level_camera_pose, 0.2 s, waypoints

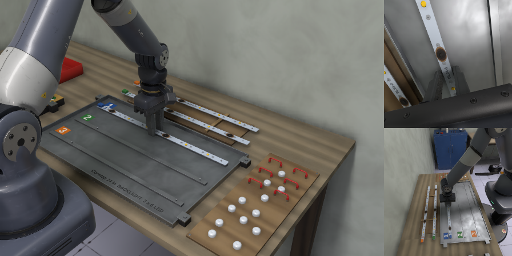R -100 628 956, -1 100 0, -61 0 -79, 23. Base. Camera 640, 0 55 84, 100 -1 0
R475657489499600500439500421023 B500500500

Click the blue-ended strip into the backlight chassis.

R475657489500600500439500421031
